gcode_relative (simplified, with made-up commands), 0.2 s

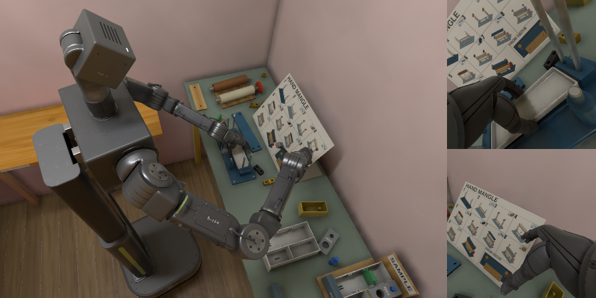R 621 -205 1091, 9 42 -90, 100 -4 8, 81, tips 13 -11 103, 20 89 104, 5 90 105, -9 34 56, -18 32 50. L 523 30 888, 1 1 -100, -98 22 -1, 50, tips 14 -7 104, 20 -70 106, 5 -70 105, -8 -36 47, -18 -35 43. Base. Camera 54 -578 2050, 30 46 -83, 87 -50 3

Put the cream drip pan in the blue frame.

T2 G91 G1 X0.3 Y0.1 Z-4.1 A-0.1 B0.2 C-0.3 S35.6
